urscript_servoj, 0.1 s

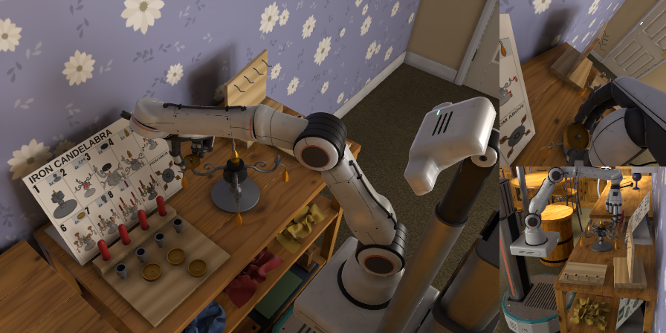R joints -22 27 75 -72 112 73, 650 94 182, -2 -2 -100, 10 -100 1, 46, tips 21 32 176, 34 99 178, 9 100 178, -14 61 79, -31 59 72. Torso joints 381. Base. Camera -103 727 1154, 44 -53 -72, -76 -65 1
servoj([-0.3864, 0.4714, 1.3062, -1.2562, 1.9489, 1.2742])
rq_move(168)
set_thumb([0.021, 0.032, 0.176])
set_index([0.034, 0.099, 0.178])
set_middle([0.009, 0.100, 0.178])
set_ring([-0.014, 0.061, 0.079])
set_little([-0.031, 0.059, 0.072])
set_torso([0.381])
set_base([0.000, 0.000, 0.0000])

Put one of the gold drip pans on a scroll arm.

servoj([-0.3860, 0.4711, 1.3187, -1.2480, 1.9338, 1.2896])
rq_move(196)
set_thumb([0.022, 0.041, 0.175])
set_index([0.033, 0.095, 0.177])
set_middle([0.009, 0.094, 0.176])
